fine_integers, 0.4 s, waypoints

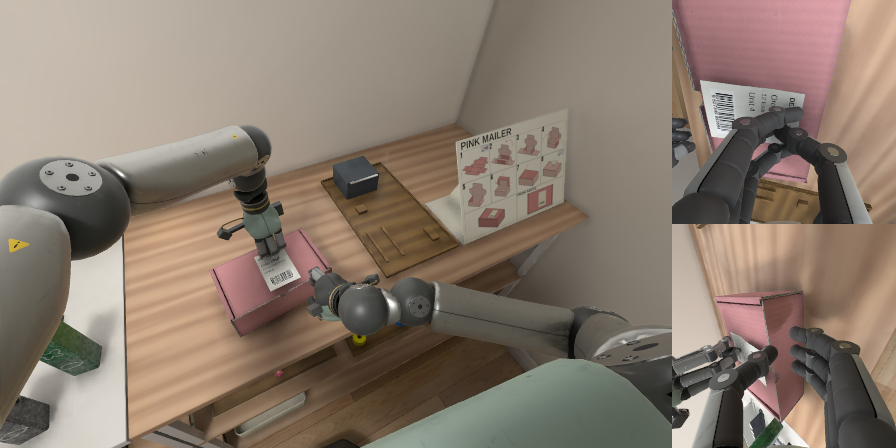R 467 -109 961, 65 14 -74, -73 -16 -67, 13, tips 0 -17 145, 23 15 147, 0 15 146, -23 15 147. L 605 -31 966, -10 -3 -99, 97 21 -11, 0, tips 0 -2 139, 23 11 139, 0 -10 147, -23 11 139. Base. Head -20 48. Camera 127 -29 1572, 63 -23 -75, -34 -94 0
46748,-10945,96085,-19523,15705,-6083,1337,0,-1652,14528,2303,1490,14651,0,1455,14635,-2303,1488,14661,60505,-3147,96640,-19330,-23953,1407,0,0,-185,13876,2303,1089,13920,0,-1036,14722,-2303,1070,13932,0,0,0,-3484,8394

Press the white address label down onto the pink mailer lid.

48164,-10961,92130,-19540,15701,-6036,1385,0,-1641,14534,2303,1418,14653,0,1467,14630,-2303,1454,14659,59500,-3338,96125,-19346,-23964,1331,19,0,830,14196,2303,-174,14524,0,-519,14667,-2303,-163,14540,-1,5,-2,-3481,8395
